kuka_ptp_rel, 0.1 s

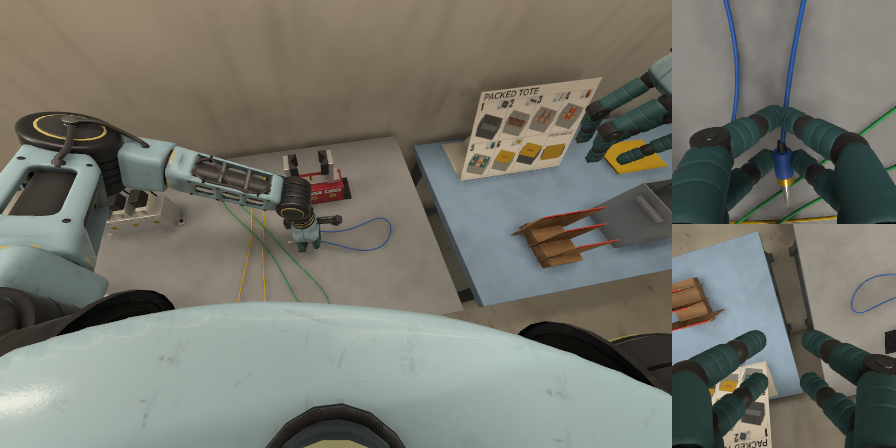R joints 144 78 -117 111 -70 110 124, 381 -362 1269, 0 0 -100, 0 100 0, 24, tips 19 -20 131, 19 20 131, -19 20 131, -19 -20 131. L joints 81 35 -117 115 67 -61 93, 349 90 906, 1 -6 -100, -99 -10 -1, 0, tips 18 2 131, 19 -7 133, -19 -13 130, -19 12 130. Torso joints 830. Base. Camera 115 2 1509, 43 3 -90, 7 -100 0

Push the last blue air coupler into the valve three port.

R: PTP_REL {A1 -0.01, A2 0.05, A3 -0.01, A4 -0.03, A5 -0.04, A6 0.01, A7 -0.07}
R: GRIP(24.4)
L: PTP_REL {A1 1.34, A2 5.25, A3 -1.93, A4 2.24, A5 -0.16, A6 0.81, A7 -8.09}
